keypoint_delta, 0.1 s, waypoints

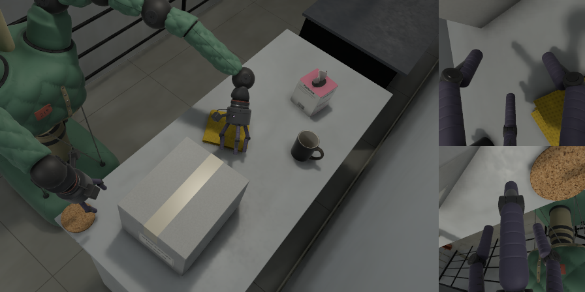R -227 1016 471, 23 95 21, -70 31 -65, 67. L 197 1059 697, -3 68 -73, -85 37 38, 79. Camera 1124, 11 83 55, 99 -14 0

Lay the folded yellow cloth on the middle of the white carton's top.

R501500500497501501498499499 L499534501501499498503499500
